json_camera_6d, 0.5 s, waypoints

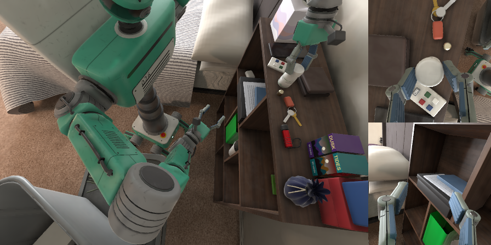R 131 -40 696, 66 -67 33, 75 62 -24, 66. L 358 -173 519, 9 69 72, -95 27 -14, 43. Base. Camera 1582, 3 -39 -92
{"right": {"position": [0.131, -0.040, 0.696], "rotation": [0.044, -0.409, -0.911, 0.751, 0.615, -0.240], "gripper": 0.066}, "left": {"position": [0.358, -0.173, 0.519], "rotation": [0.291, 0.669, -0.684, -0.953, 0.267, -0.143], "gripper": 0.043}, "base": [0.000, 0.000, 0.000]}

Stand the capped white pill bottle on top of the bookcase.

{"right": {"position": [0.131, -0.040, 0.696], "rotation": [0.044, -0.409, -0.912, 0.751, 0.615, -0.240], "gripper": 0.066}, "left": {"position": [0.358, -0.173, 0.519], "rotation": [0.292, 0.672, -0.681, -0.953, 0.266, -0.146], "gripper": 0.072}, "base": [0.000, 0.000, 0.000]}
